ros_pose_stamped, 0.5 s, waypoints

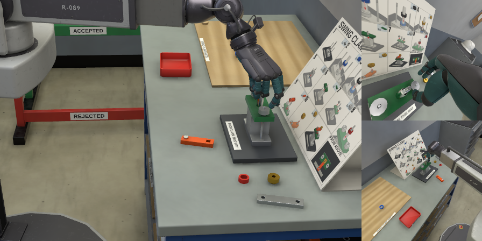R 724 -123 1007, 7 2 -100, 70 -72 4, 40, tips 15 19 121, 24 75 123, 6 75 123, -8 31 78, -18 32 70. Camera 589 -1377 1661, -5 86 -50, 100 7 3
pose: {position: {x: 0.7240, y: -0.1235, z: 1.0067}, orientation: {x: 0.926, y: 0.376, z: 0.037, w: 0.004}}
gripper: {position: 0.0403}
thumb: {thumb_x: 0.0154, thumb_y: 0.0195, thumb_z: 0.1214}
index: {index_x: 0.0241, index_y: 0.0748, index_z: 0.1228}
middle: {middle_x: 0.0063, middle_y: 0.0747, middle_z: 0.1226}
ring: {ring_x: -0.0082, ring_y: 0.0315, ring_z: 0.0778}
little: {little_x: -0.0180, little_y: 0.0322, little_z: 0.0700}

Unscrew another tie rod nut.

pose: {position: {x: 0.7233, y: -0.1250, z: 0.9825}, orientation: {x: 0.926, y: 0.376, z: 0.037, w: 0.004}}
gripper: {position: 0.0355}
thumb: {thumb_x: 0.0155, thumb_y: 0.0210, thumb_z: 0.1220}
index: {index_x: 0.0236, index_y: 0.0741, index_z: 0.1228}
middle: {middle_x: 0.0063, middle_y: 0.0741, middle_z: 0.1231}
ring: {ring_x: -0.0092, ring_y: 0.0315, ring_z: 0.0778}
little: {little_x: -0.0180, little_y: 0.0322, little_z: 0.0710}
